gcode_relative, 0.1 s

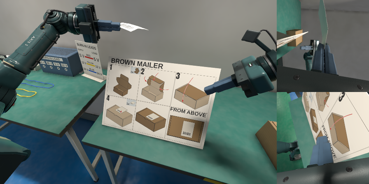R 462 -69 236, 8 70 -71, 100 -10 1, 0. L 532 263 378, 29 -96 -5, -16 -10 98, 0. Base. Head 20 37. Camera 111 30 452, 75 27 -60, 34 -94 0

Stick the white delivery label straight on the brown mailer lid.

T1 G91 G1 X0.0 Y0.0 Z0.0 A0.0 B0.0 C0.0 S0.4
T2 G91 G1 X0.0 Y0.0 Z0.0 A0.0 B0.0 C0.0 S0.0
M100 (base) -0.5 -8.8 -0.2
